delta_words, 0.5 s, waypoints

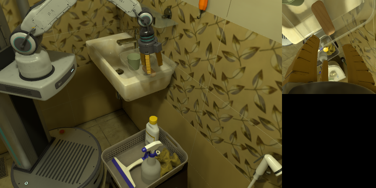R 60 573 910, 16 99 1, 94 -16 30, 67. Camera 1507, 1 63 78, 100 -2 0

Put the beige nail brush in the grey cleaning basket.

R left 24 away 67 tipnear 1 ccw 14 tipright 1 close 1
